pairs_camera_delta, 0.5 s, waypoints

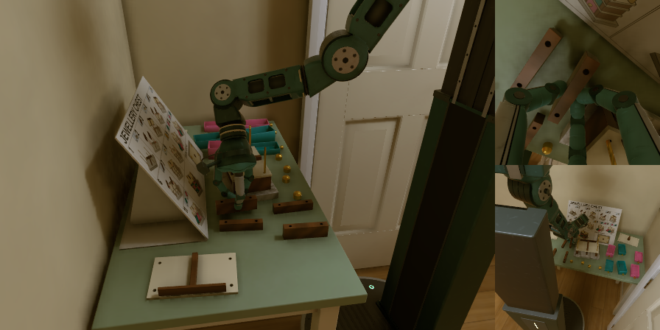R -28 80 854, 1 87 49, -23 -48 85, 7, tips 0 -23 153, 6 3 147, -5 3 148. Base. Camera 1331, -1 -87 -49

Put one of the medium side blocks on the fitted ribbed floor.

position x=+1 y=-13 z=-7 rotation rx=+0.0 ry=+0.0 rz=-0.1 grip=+13 thumb thumb_x=+0 thumb_y=+38 thumb_z=-25 index index_x=-19 index_y=-16 index_z=-18 middle middle_x=+22 middle_y=-19 middle_z=-22 | base forward=+0 left=+0 turn_left=+0.0
